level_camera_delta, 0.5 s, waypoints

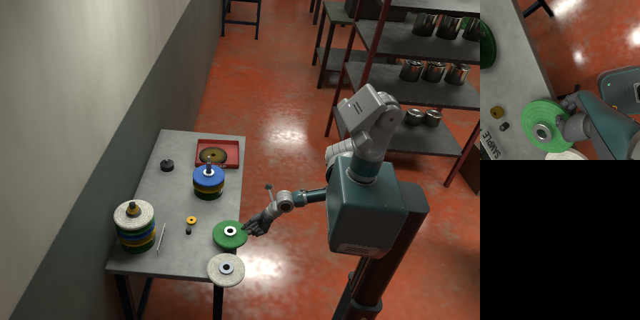R 89 1203 1028, -89 30 -34, 20 93 31, 8, tips 19 54 117, 21 79 126, 3 75 126, -10 40 66, -22 39 60. Base. Camera 1246, 4 63 78, 100 -6 0

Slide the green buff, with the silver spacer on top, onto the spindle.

R466341612501492499492t503523481i500483497m501487496r500500500l500500500
